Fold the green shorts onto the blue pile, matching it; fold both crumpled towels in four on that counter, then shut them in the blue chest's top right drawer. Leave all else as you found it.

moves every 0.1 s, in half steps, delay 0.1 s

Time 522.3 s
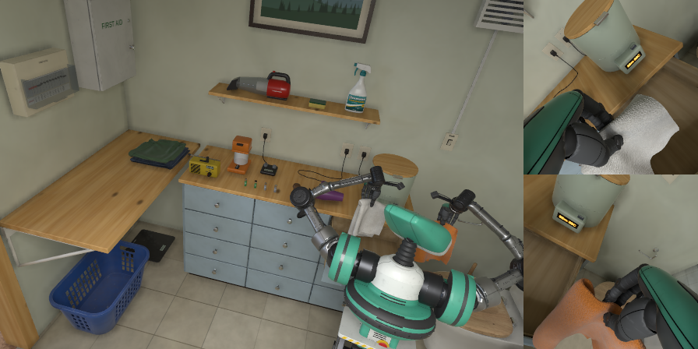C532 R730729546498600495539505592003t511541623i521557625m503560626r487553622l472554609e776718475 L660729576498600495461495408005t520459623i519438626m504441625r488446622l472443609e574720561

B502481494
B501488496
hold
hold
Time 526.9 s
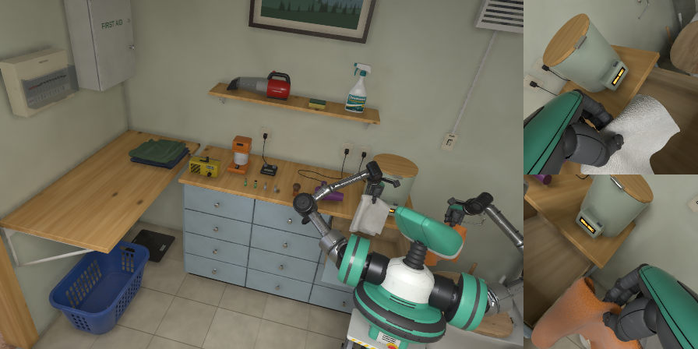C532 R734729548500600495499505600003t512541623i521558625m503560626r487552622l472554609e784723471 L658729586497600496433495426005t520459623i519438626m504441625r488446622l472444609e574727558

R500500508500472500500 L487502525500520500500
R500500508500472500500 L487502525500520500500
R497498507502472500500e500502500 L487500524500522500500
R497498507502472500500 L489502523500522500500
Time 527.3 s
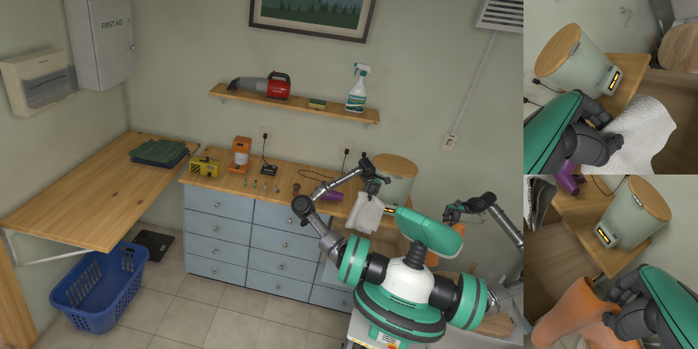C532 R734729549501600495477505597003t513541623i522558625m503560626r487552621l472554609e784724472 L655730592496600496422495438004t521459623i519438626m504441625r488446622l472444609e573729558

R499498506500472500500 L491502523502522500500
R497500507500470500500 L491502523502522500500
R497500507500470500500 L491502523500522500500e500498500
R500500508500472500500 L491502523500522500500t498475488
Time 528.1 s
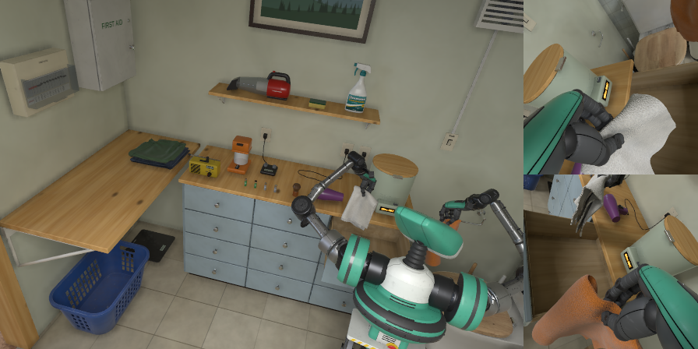C532 R733730553504600496437505578003t514541623i521559625m503559626r487552621l472554609e783727478 L651732602496600498406495467004t522458623i519438626m504442625r488446622l472444609e574731559

R497500507500472500500 L494504518500524500500
R497498507500470500500 L494504518500522500500t497475488
R499498506500472500500 L494506520500522500500
R499500506498472500500 L494506518500522500500
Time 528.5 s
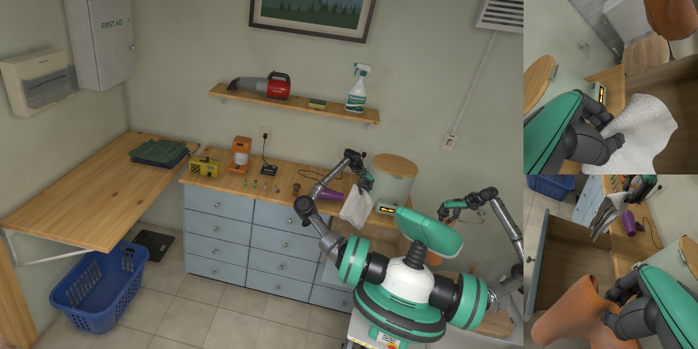C532 R733730555504600497422505562003t515541623i521559626m503559626r487552621l472554609e781728482 L650733606495600499401495484004t523458623i520438626m504442625r488446622l472444609e577732561

R500500508498470500500 L494504518500522502500
R498500509500470500500 L496504517502524502500
R497500507500472500500 L496506517500524500500
R499500506500472500500e488496521 L495508515500522500500
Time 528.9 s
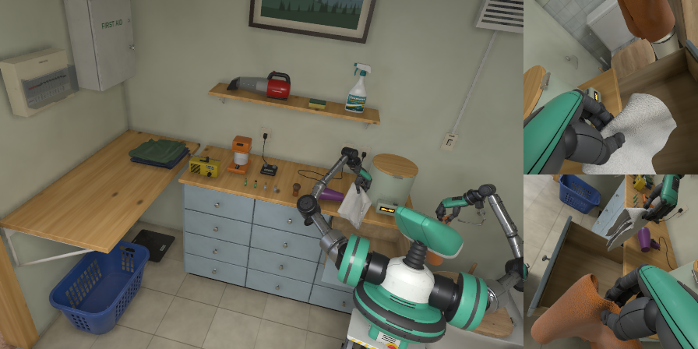C532 R733730556505600497411505546003t516541623i521559626m503559626r487552621l472554609e779729488 L649734610495600500400495500004t523458623i520437626m504442625r488446622l472444609e582732564

R499500506500472500500 L495508515500522500500
R499498506500472500500 L497506515500522500500
R499498506500472500500 L497504515500522500500
R498500502500482500500 L498504509e511492504
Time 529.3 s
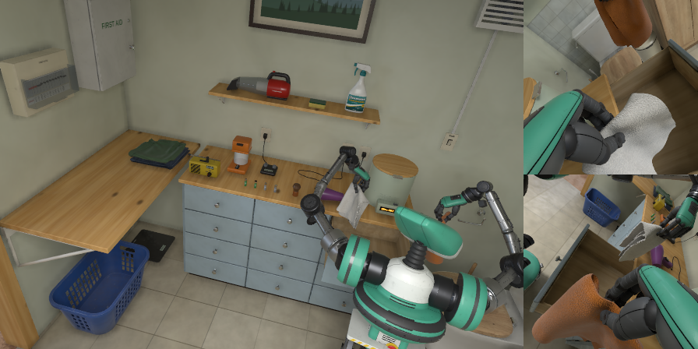C532 R733730558505600498403505526003t516541623i521559626m503558626r487552621l472554609e776728493 L648736614495600501401495516003t523458623i520437626m504442625r488446622l472444609e587732566

L500502502500504502500
L500498498
hold
R500498500
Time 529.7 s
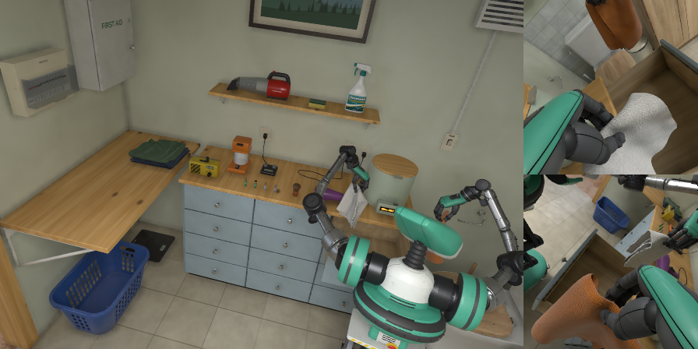C532 R733730558505600499402505520003t517541623i521560626m503558626r487552621l472554609e776728493 L648736614495600501402494520003t523458623i520437626m504442625r488446622l472444609e587731566

hold
hold
hold
hold
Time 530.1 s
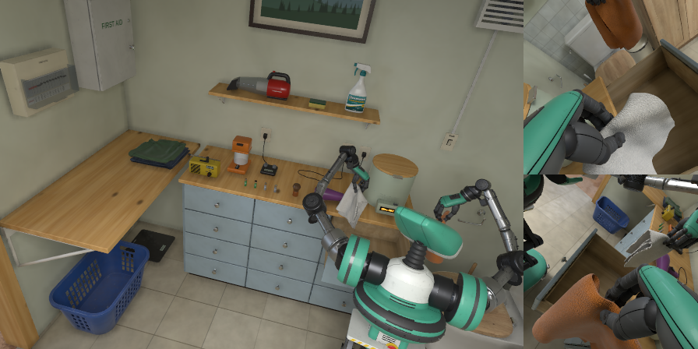C532 R733730558505600498402505520003t517541623i521559626m503558626r487552621l472554609e775728493 L648736614495600501402494520003t523458623i520437626m504442625r488446622l472444609e587731566

hold
hold
hold
hold
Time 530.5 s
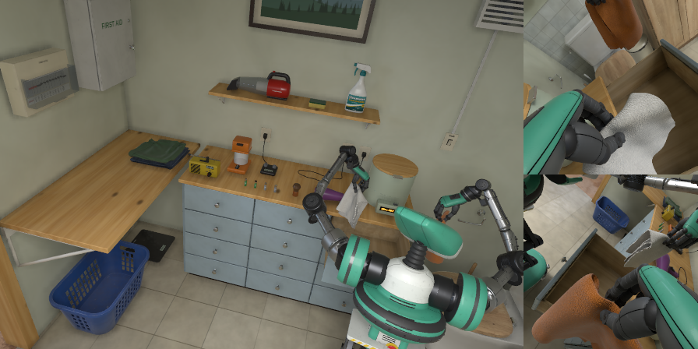C532 R733730558505600498402505521003t517541623i521559626m503558626r487552621l472554609e775728493 L648736614495600501402494520003t523458623i520437626m504442625r488446622l472444609e587731566

hold
hold
hold
hold
hold
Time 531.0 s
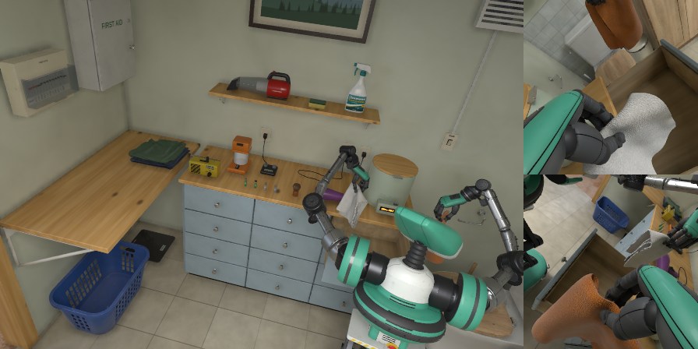C532 R733730558505600498402505521003t517541623i521560626m503558626r487552621l472554609e775728493 L648736614495600501402494520003t523458623i520437626m504442625r488446622l472444609e587731566

hold
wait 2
L500508500500508498500
L500520500500514498500
L502526498500514500500
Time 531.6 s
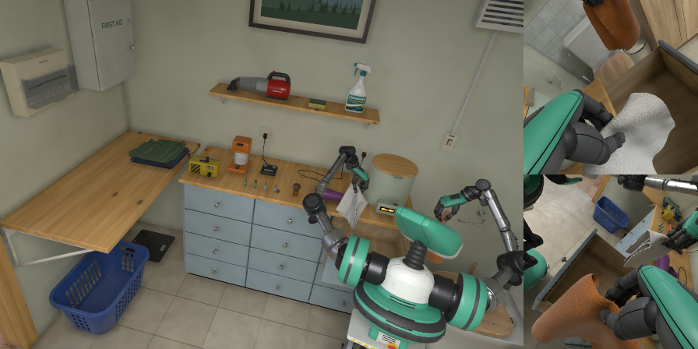C532 R733730558505600498402505521003t517541623i521560626m503558626r487552621l472554609e775728493 L648739614495600501404495526003t524458623i520437626m504442625r488446622l472444609e587732566

L502526498500514500500
L500526500500516500500
L500526500500516500500
L500530498500514500500
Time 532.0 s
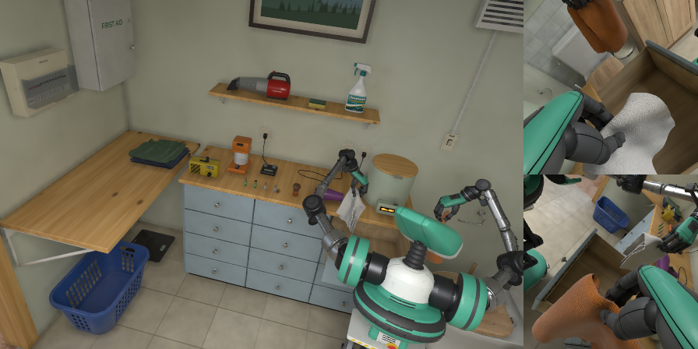C532 R733730558505600498402505521003t517541623i521560626m503558626r487552621l472554609e775728493 L648745614495600502407495537003t524458623i520437626m504442625r488446622l472444609e588735567

L500530498500514500500
L500532500
L500532500500504500500
L500534500i500520493
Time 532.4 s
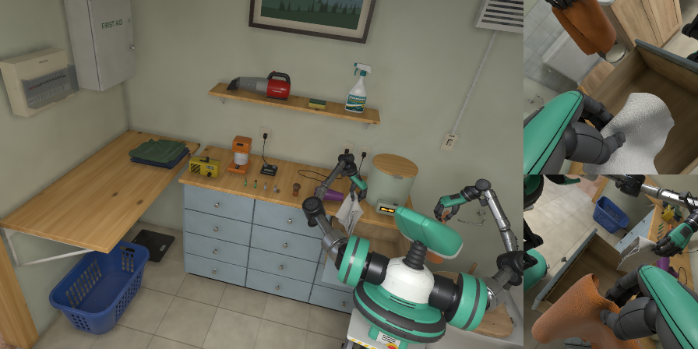C532 R733730558505600498402505521003t517541623i521560626m503558626r487552621l472554609e775728493 L648752614495600502409495542003t524458623i520437626m504442625r488446622l472444609e587738567

L500534500
L498536500m500507497
L500538500r500501500e486510493
L500540500l500501500
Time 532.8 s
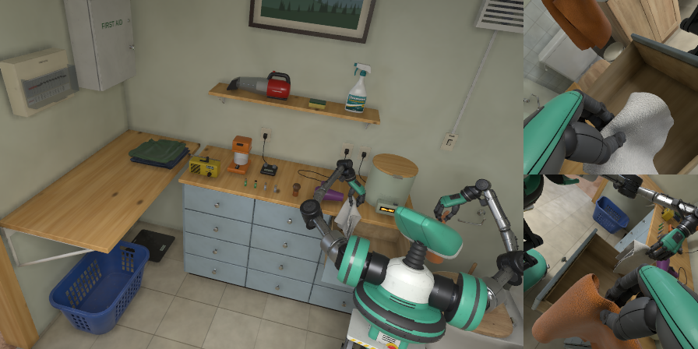C532 R733730558505600498402505521003t517541623i521560626m503558626r487552621l472554609e775728493 L648760615495600502410495542003t524458623i522438626m503443625r488446622l472444609e584741566

L500540498m501507497
L498542500500502500500
L498542502
L500544500
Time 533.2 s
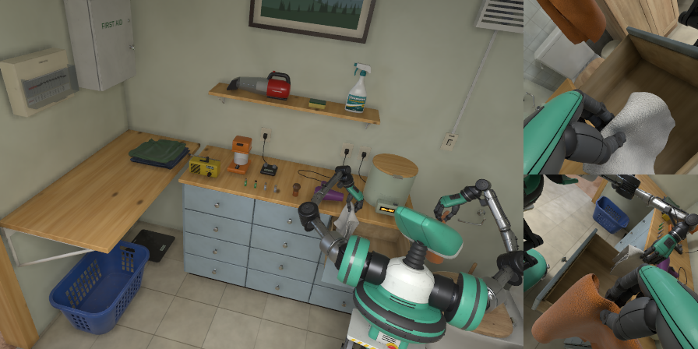C532 R733730558505600498402505521003t517541623i521560626m503558626r487552621l472554609e775728493 L648771615495600502410495543003t525458623i522438626m504443625r488447622l472445609e583745565

L500546500
L498546500
L498544500
L500526500
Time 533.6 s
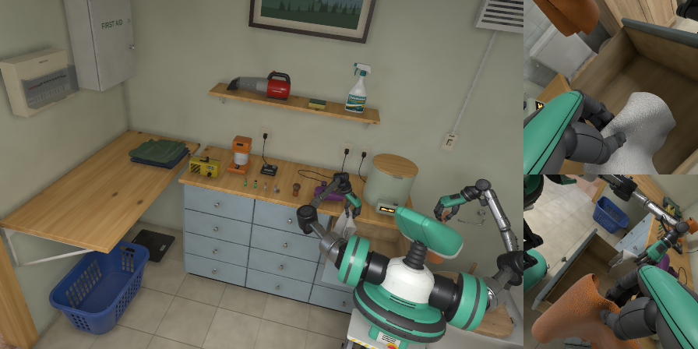C532 R733730558505600498402505521003t517541623i521560626m503558626r487552621l472554609e775728493 L648780615495600502410495543003t525458623i522438626m504443625r488447622l472445609e581748564

L500508500
hold
hold
hold
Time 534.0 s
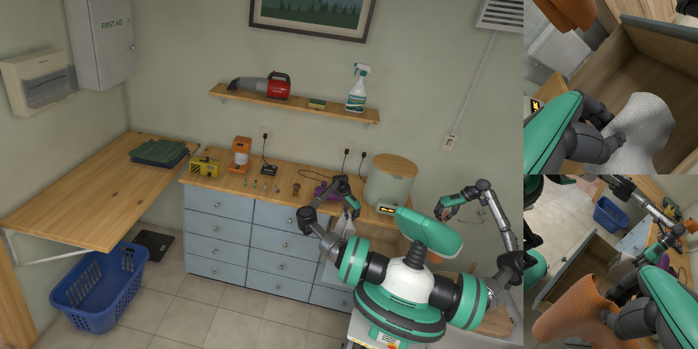C532 R733730558505600498402505521003t517541623i521560626m503558626r487552621l472554609e775728493 L648781615495600502410495543003t525458623i522438626m504443625r488447622l472445609e581749564

hold
L502498500
L502496500
hold
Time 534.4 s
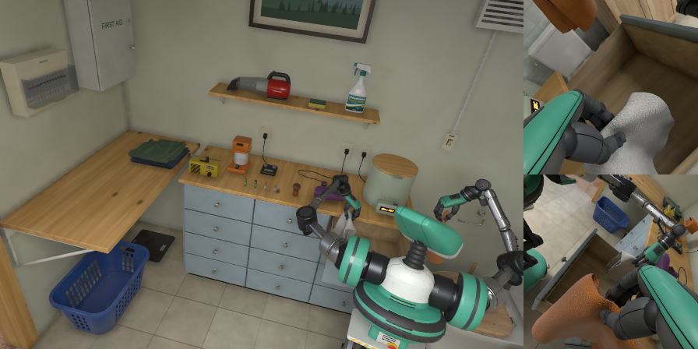C532 R733730558505600498402505521003t517541623i521560626m503558626r487552621l472554609e775728493 L648781615495600502410495543003t525458623i522438626m504443625r488447622l472445609e581749564

hold
hold
hold
hold
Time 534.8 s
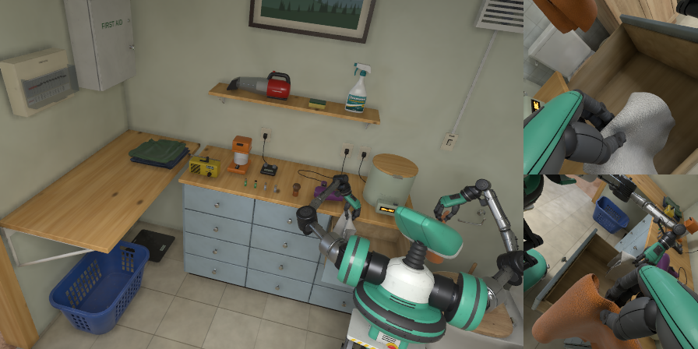C532 R733730558505600498402505521003t517541623i521560626m503558626r487552621l472554609e775728493 L648781615495600502410495543003t525458623i522438626m504443625r488447622l472445609e581749564

hold
hold
hold
hold
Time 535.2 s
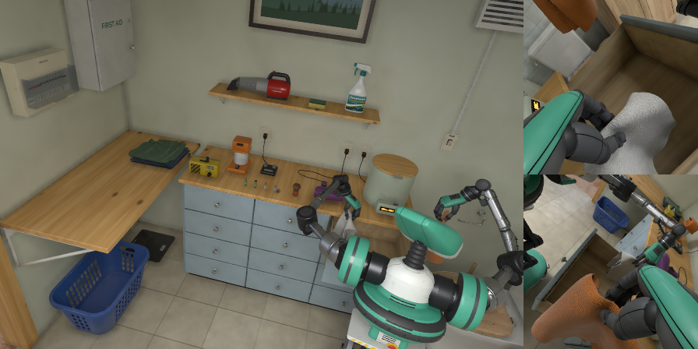C532 R733730558505600498402505521003t517541623i521560626m503558626r487552621l472554609e775728493 L648781615495600502410495543003t525458623i522438626m504443625r488447622l472445609e581749564

hold
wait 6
L509512496
L517524494
L525524494e507502503
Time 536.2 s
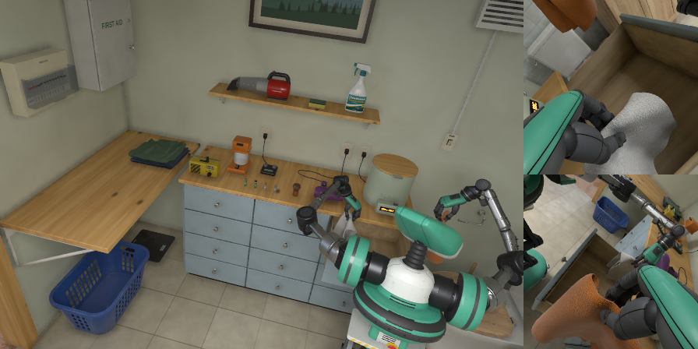C532 R733730558505600498402505521003t517541623i521560626m503558626r487552621l472554609e775728493 L650785615495600502410495543003t525458623i522438626m504443625r488447622l472445609e582750564

L529518493
L535512492
L537512492
L537514492
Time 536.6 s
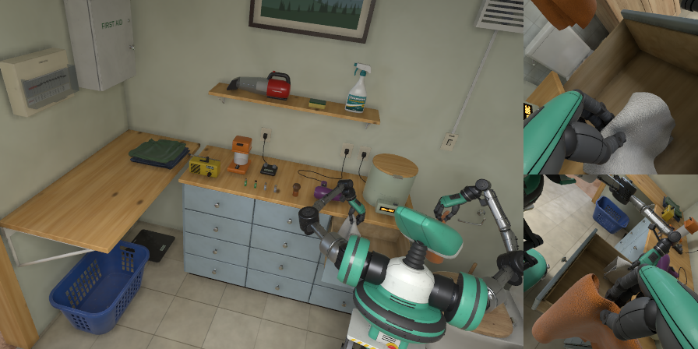C532 R733730558505600498402505521003t517541623i521560626m503558626r487552621l472554609e775728493 L658788613495600502410495543003t525458623i522438626m504443625r488447622l472445609e585751565

L537516492
L535518492502500500500
L531518493
L531520491504500501500
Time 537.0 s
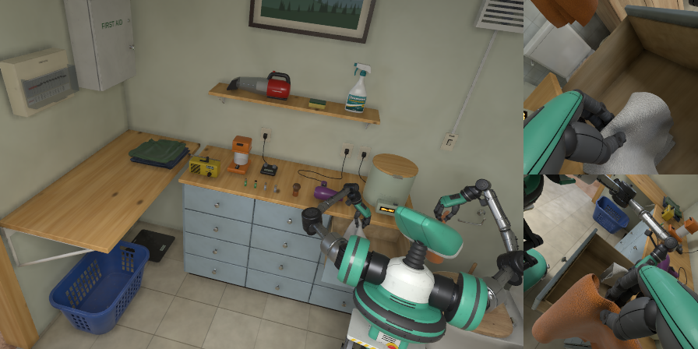C532 R733730558505600498402505521003t517541623i521560626m503558626r487552621l472554609e775728493 L665792612495600503410495543003t525458623i522438626m504443625r488447622l472445609e589753567

L529524493
L529526493504500501500
L527528494
L527528492502498500500
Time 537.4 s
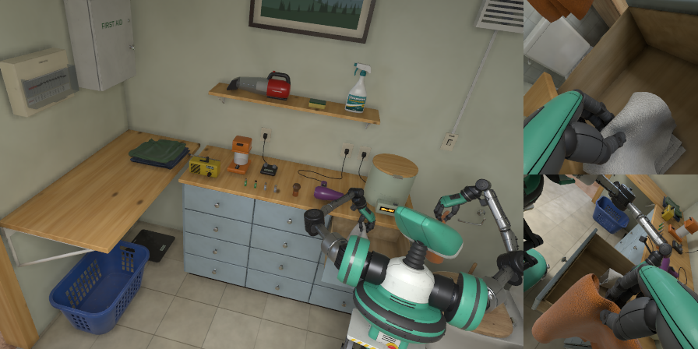C532 R733730558505600498402505521003t517541623i521560626m503558626r487552621l472554609e775728493 L672798610494600505410492542003t525458623i522438626m504443625r488447622l472445609e592755567

L525528494502498500500
L516516496
Le500494502
L500498498502500500500
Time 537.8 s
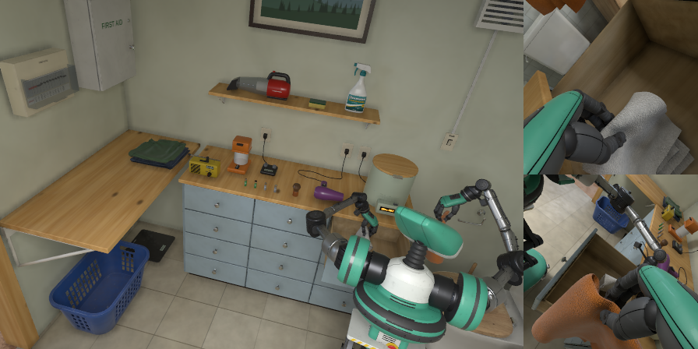C532 R733730558505600498402505521003t517541623i521560626m503558626r487552621l472554609e775728493 L675802610494600506409492542003t525458623i522438626m504443625r488447622l472445609e593756568

hold
hold
L500500500
hold
hold
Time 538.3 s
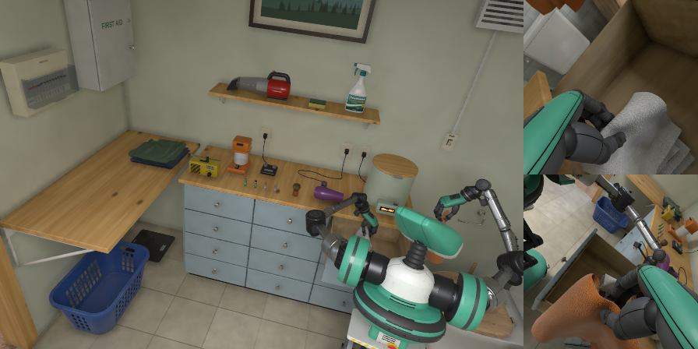C532 R733730558505600498402505521003t517541623i521560626m503558626r487552621l472554609e775728493 L675802610494600507409492541003t525458623i522438626m504443625r488447622l472445609e593756568

L490484502500502500500
L482470504500504498500
L479466505499506496500
L479472505498506498500
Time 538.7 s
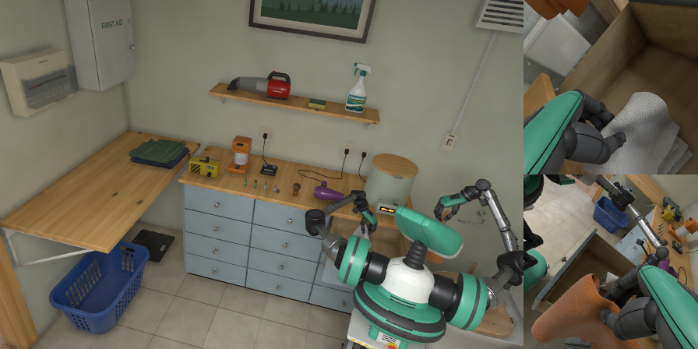C532 R733730558505600498402505521003t517541623i521560626m503558626r487552621l472554609e775728493 L672797611496600507410493544003t525458623i522438626m504443625r488447622l472445609e591754567

L479482507498504498500
L479488507498504498500
L475494506500506498500
L471498507502506498500
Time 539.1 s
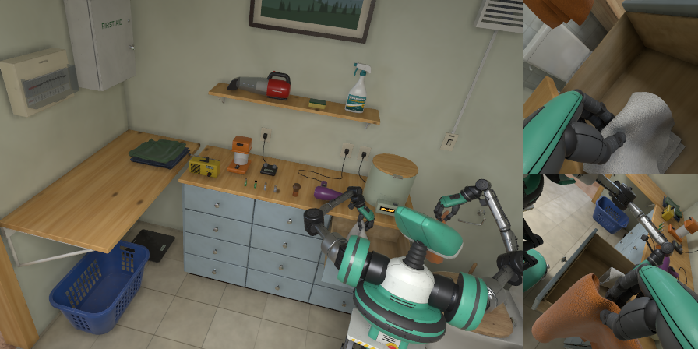C532 R733730558505600498402505521003t517541623i521560626m503558626r487552621l472554609e775728493 L667794612497600506412495547003t525458623i522438626m504443625r488447622l472445609e590754567

L475502506502504500500
L481502504502504500500t495475488
L488506503
L496510501
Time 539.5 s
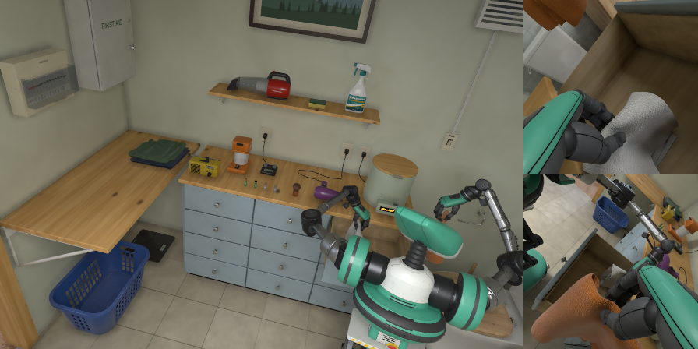C532 R733730558505600498402505521003t517541623i521560626m503558626r487552621l472554609e775728493 L663795613498600507413495549003t525458623i522437626m504443625r488447622l472445609e587754566

L502514500t495475487i498521492
L502518500
L502520500
L504520499
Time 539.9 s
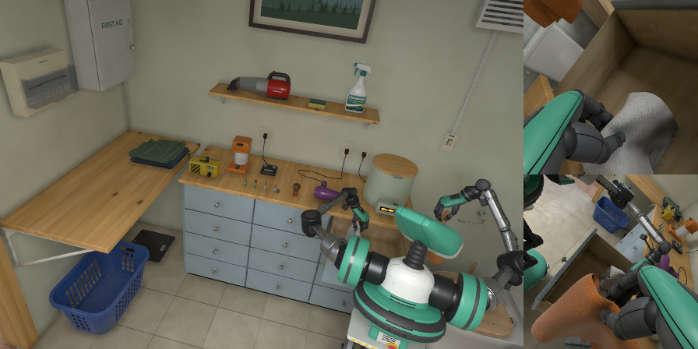C532 R733730558505600498402505521003t517541623i521560626m503558626r487552621l472554609e775728493 L663800613498600507413495550002t524457623i520437626m504443625r488447622l472445609e587755566

L508520498502500502500
L513518495502498502500
L521518493502496502500
L527520494502496502500e511500504
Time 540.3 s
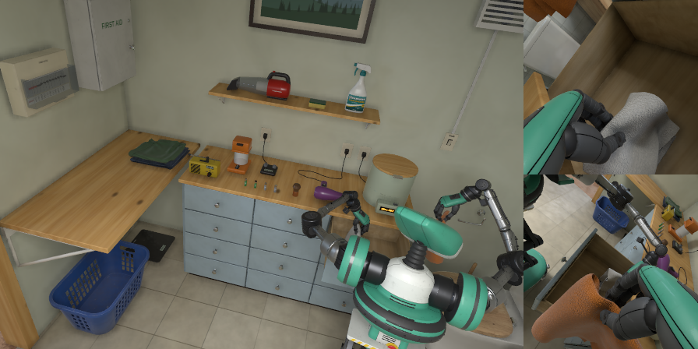C532 R733730558505600498402505521003t517541623i521560626m503558626r487552621l472554609e775728493 L666803613497600508413493548002t524457623i520437626m504443625r488447622l472445609e589757566

L535520492504498501500
L537516492504498501500
L523510493
hold
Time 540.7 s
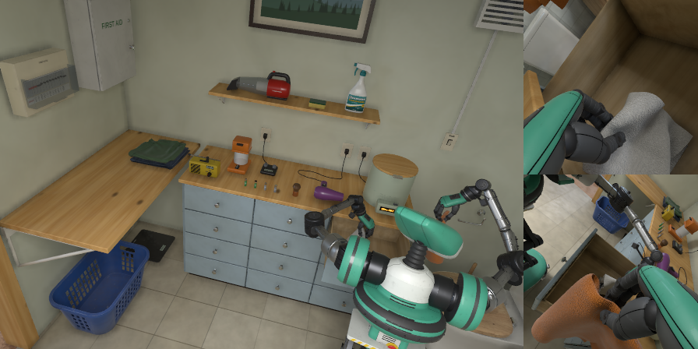C532 R733730558505600498402505521003t517541623i521560626m503558626r487552621l472554609e775728493 L673807611496599510412491547002t524457623i520437626m504443625r488447622l472445609e592758567

hold
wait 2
L500500500
hold
hold
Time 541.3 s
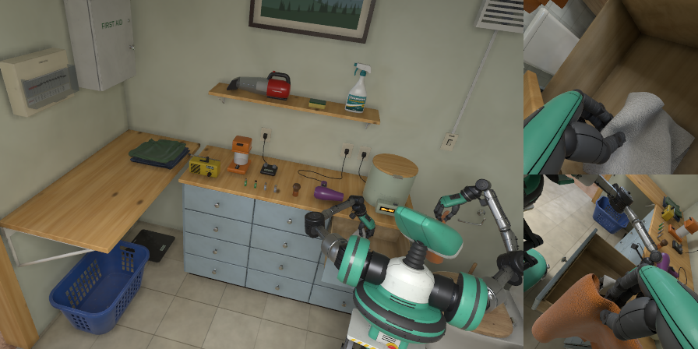C532 R733730558505600498402505521003t517541623i521560626m503558626r487552621l472554609e775728493 L672807611496599510412492547002t524457623i520437626m504443625r488447622l472445609e592758567

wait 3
L517506494500498502500
L533514490502498502500
L539518489503498503500
L539520491503496503500
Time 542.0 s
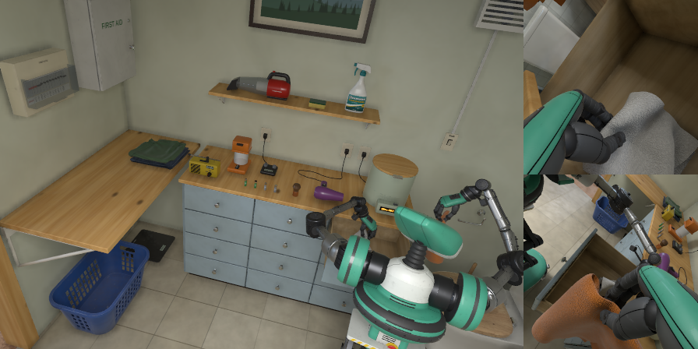C532 R733730558505600498402505521003t517541623i521560626m503558626r487552621l472554609e775728493 L677809610495599511412490546003t524457623i520437626m504443625r488447622l472445609e596759568

L537520492m500507497
L535520490504498501500
L535522490504496501500m501507497
L533522490505496503500
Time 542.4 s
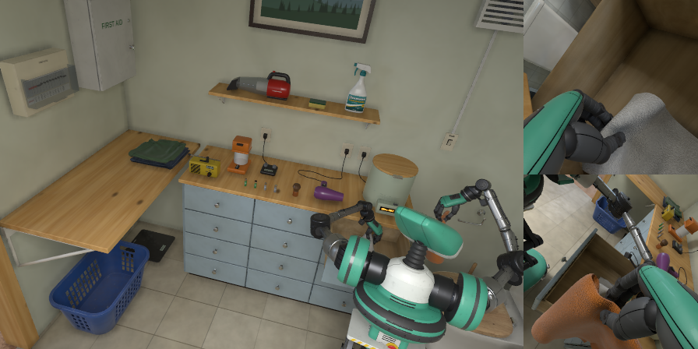C532 R733730558505600498402505521003t517541623i521560626m503558626r487552621l472554609e775728493 L685814608493599513411488543002t524458623i520437626m503443625r488447622l472445609e601761568

L531524491505496503500
L533526490505496503500e521502503
L531528491505496503500
L527524492506496501500
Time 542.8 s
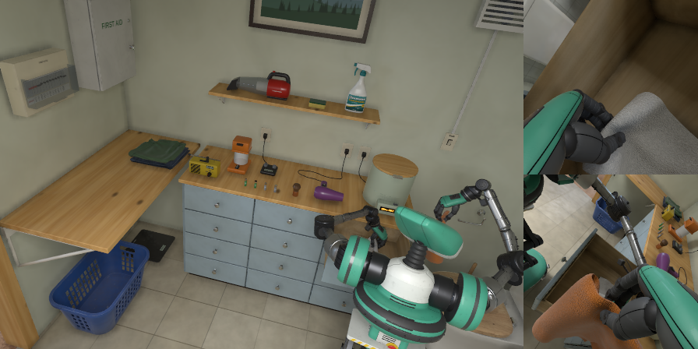C532 R733730558505600498402505521003t517541623i521560626m503558626r487552621l472554609e775728493 L693821606489598516410484539003t524458623i520437626m504443625r488447622l472445609e606762569

L515514494
L506504499
L500500500500500500500
hold
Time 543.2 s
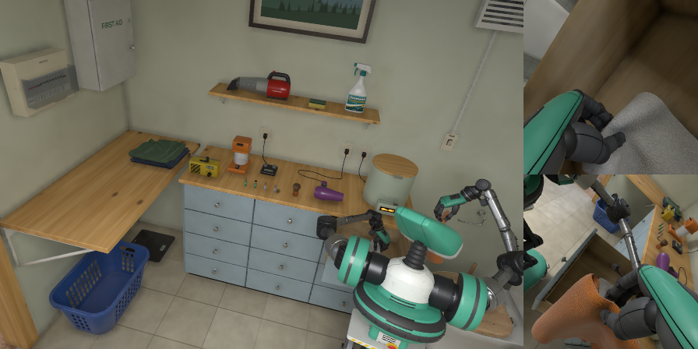C532 R733730558505600498402505521003t517541623i521560626m503558626r487552621l472554609e775728493 L695823606489598518409483538003t524458623i520437626m504443625r488447622l472445609e608763569

hold
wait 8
L508508498500498502500
L514520497501498504500
L515526494501498506500
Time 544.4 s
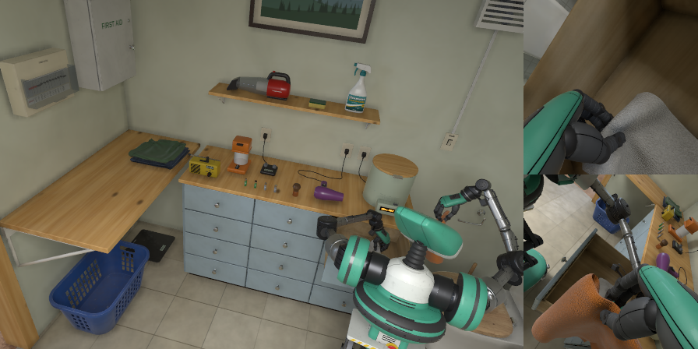C532 R733730558505600498402505521003t517541623i521560626m503558626r487552621l472554609e775728493 L696825606488598518409482537003t524458623i520438626m504443625r488447622l472445609e610764569

L515526494503498505500
L516524496503496503500
L516522496503496503500t496474487r500501500
L510514498
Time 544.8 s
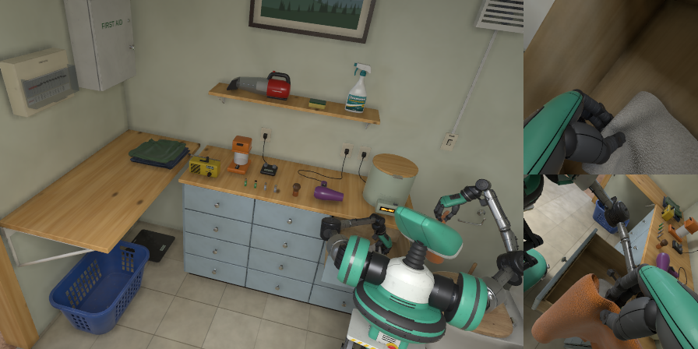C532 R733730558505600498402505521003t517541623i521560626m503558626r487552621l472554609e775728493 L699830605484597519409478535003t524458623i520438626m504443625r488447622l472445609e614765569

hold
hold
hold
hold
hold
